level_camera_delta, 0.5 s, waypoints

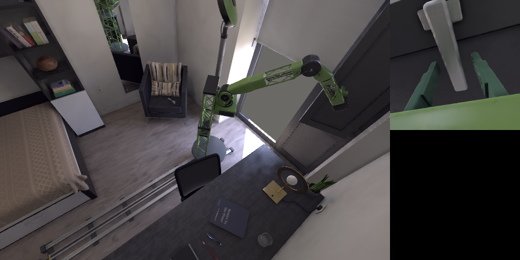R 1350 925 1259, 49 0 87, 0 -100 0, 59. Base. Camera 2345, 3 78 63, 100 -4 0

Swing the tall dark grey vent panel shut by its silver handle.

R504499506500500500460 B500500500
